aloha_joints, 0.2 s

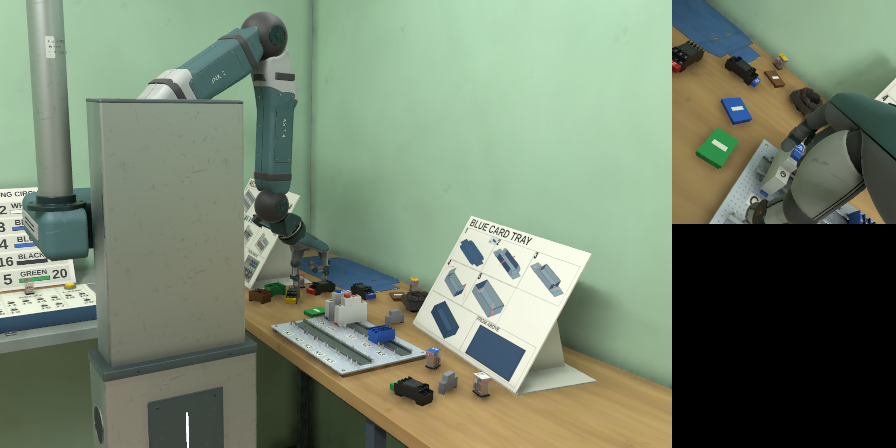R joints 79 49 134 -44 11, 163 -422 117, 13 -7 -99, 3 -100 7, 40, tips 15 9 125, 15 84 125, 6 43 74. Torso joints 792. Base. Camera -1216 359 556, 84 -52 -19, -52 -85 2
[1.381, 0.859, 2.331, -0.776, 0.198, 0.42, 0.015, 0.009, 0.125, 0.015, 0.084, 0.125, 0.006, 0.043, 0.074, 0.792, 0.000, 0.000, 0.000]

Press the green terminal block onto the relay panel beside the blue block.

[1.245, 0.882, 2.244, -0.724, 0.331, 0.42, 0.015, 0.009, 0.125, 0.015, 0.084, 0.125, 0.006, 0.044, 0.073, 0.792, 0.000, 0.000, 0.000]
